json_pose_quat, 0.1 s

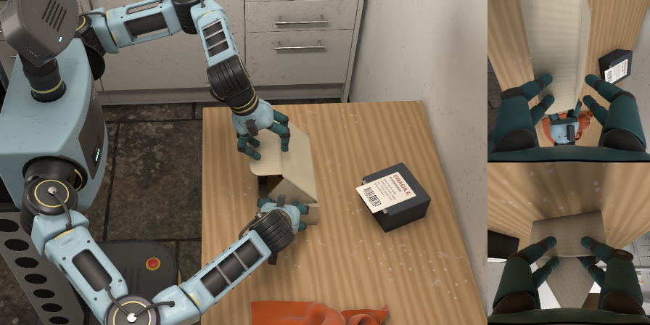R 521 -119 878, 18 69 -70, -97 24 -1, 34, tips 19 -25 131, 19 25 131, -19 27 132, -19 -24 131. L 491 -29 1003, 37 1 -93, 93 2 37, 46, tips 19 31 131, 19 -31 131, -19 -31 131, -19 31 131. Base. Camera 422 -910 2039, 1 63 -78, 100 -3 -1
{"right": {"position": [0.521, -0.119, 0.878], "rotation": [0.308, -0.572, 0.723, 0.235], "gripper": 0.034, "thumb": [0.019, -0.025, 0.131], "index": [0.019, 0.025, 0.131], "middle": [-0.019, 0.027, 0.132], "ring": [-0.019, -0.024, 0.131]}, "left": {"position": [0.491, -0.029, 1.003], "rotation": [0.131, 0.687, 0.702, 0.134], "gripper": 0.046, "thumb": [0.019, 0.031, 0.131], "index": [0.019, -0.031, 0.131], "middle": [-0.019, -0.031, 0.131], "ring": [-0.019, 0.031, 0.131]}, "base": [0.000, 0.000, 0.000]}

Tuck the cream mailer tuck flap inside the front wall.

{"right": {"position": [0.522, -0.119, 0.874], "rotation": [0.301, -0.569, 0.727, 0.238], "thumb": [0.019, -0.026, 0.131], "middle": [-0.019, 0.021, 0.130], "ring": [-0.019, -0.029, 0.132]}, "left": {"position": [0.499, -0.029, 0.983], "rotation": [0.137, 0.686, 0.701, 0.140], "gripper": 0.050, "thumb": [0.019, 0.032, 0.131], "index": [0.019, -0.034, 0.132], "middle": [-0.019, -0.034, 0.131]}}
